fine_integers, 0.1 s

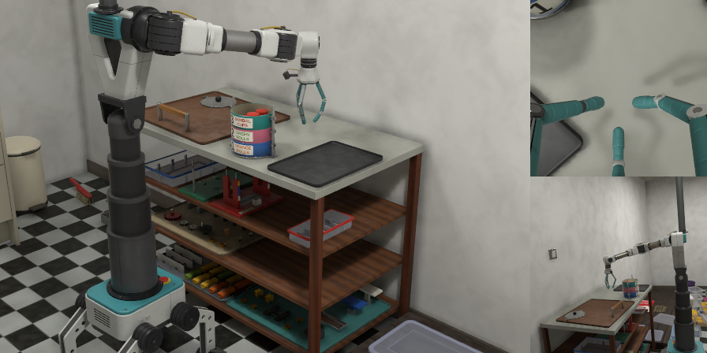R 714 -202 77, 0 0 -100, 97 23 0, 41, tips 0 -28 200, 23 13 200, -23 13 200. Base. Camera -1449 -1880 995, 69 61 -39, 66 -75 0
71373,-20173,7721,-19516,-24580,-44,4143,0,-2750,19977,2338,1340,19988,-2336,1332,19988,0,0,0

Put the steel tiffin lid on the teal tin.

71378,-19994,7750,-19529,-24589,-3,4179,0,-2746,19980,2374,1348,19995,-2367,1343,19995,667,3758,1
